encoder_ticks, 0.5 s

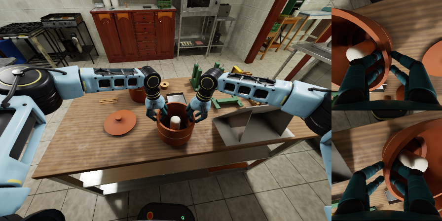R joints 95 35 -102 91 97 -76 -36, 508 -118 147, 0 10 -99, 0 99 10, 9, tips 19 -12 132, 19 13 131, -19 13 131, -19 -14 131. L joints 100 23 -109 85 104 -71 -32, 509 59 147, 0 -10 -99, 1 99 -10, 13, tips 19 15 131, 19 -14 131, -19 -14 131, -19 15 131. Torso joints 733. Base. Camera 134 3 611, 67 3 -74, 5 -100 0
3129,2447,883,3082,3156,1189,1644,9,19,-12,132,19,13,131,-19,13,131,-19,-14,131,3187,2314,803,3018,3232,1243,1679,13,19,15,131,19,-14,131,-19,-14,131,-19,15,131,733,0,0,2048

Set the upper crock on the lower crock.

3129,2446,883,3082,3157,1189,1644,0,19,7,123,19,-12,118,-19,-12,118,-19,11,118,3187,2314,803,3018,3232,1243,1679,4,19,15,131,19,-5,131,-19,-5,131,-19,14,131,733,0,0,2048
